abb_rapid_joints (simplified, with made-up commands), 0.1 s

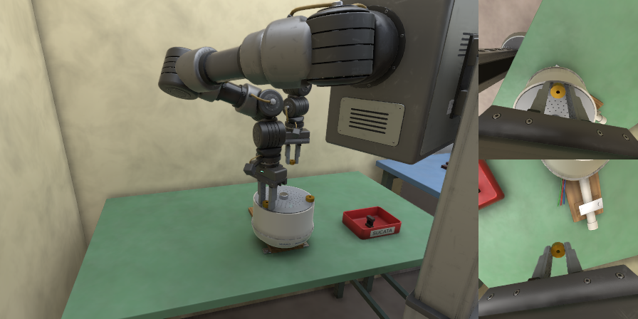R joints 97 13 -128 103 -53 -1 -151, 482 -136 202, 0 0 -100, 52 86 0, 24. L joints 84 15 -118 127 -69 -23 107, 335 138 177, 0 0 -100, 100 -5 0, 33. Torso joints 915. Base. Camera -210 676 596, 73 -58 -35, -62 -78 0
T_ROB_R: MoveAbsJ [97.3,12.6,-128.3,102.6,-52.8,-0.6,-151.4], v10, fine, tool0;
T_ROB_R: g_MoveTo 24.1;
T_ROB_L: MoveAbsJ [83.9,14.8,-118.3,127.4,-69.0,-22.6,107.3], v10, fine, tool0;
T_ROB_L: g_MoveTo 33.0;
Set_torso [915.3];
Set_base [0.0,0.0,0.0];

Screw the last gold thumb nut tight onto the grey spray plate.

T_ROB_R: g_MoveTo 0.0;
T_ROB_L: MoveAbsJ [83.8,14.7,-118.4,127.5,-69.1,-22.7,137.9], v10, fine, tool0;
Set_base [0.1,0.0,0.0];
